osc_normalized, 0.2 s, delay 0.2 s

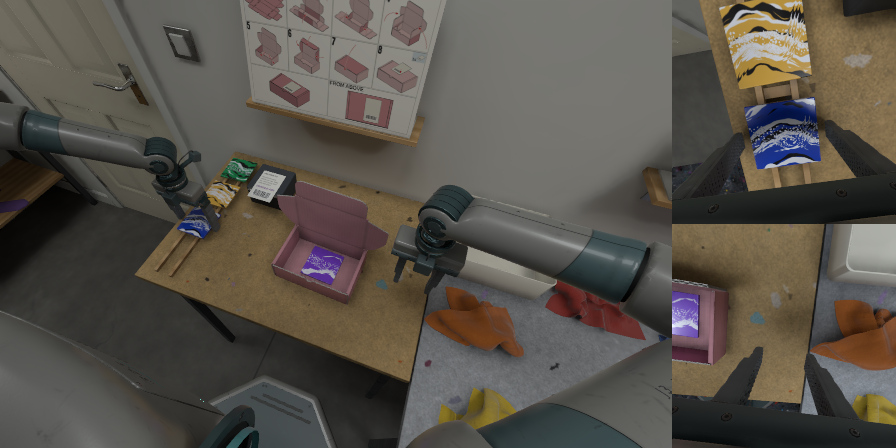R 506 -287 143, 0 0 -100, -6 -100 0, 60. L 538 359 25, 0 0 -100, -1 -100 0, 116. Base. Camera 163 -218 791, 54 19 -82, 34 -94 1

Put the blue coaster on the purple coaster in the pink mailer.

[0.000, 0.000, 0.000, 0.000, 0.000, 0.000, 0.06, -0.004, -0.004, -0.003, 0.000, 0.000, 0.000, -0.34, 0.000, 0.000, 0.000]
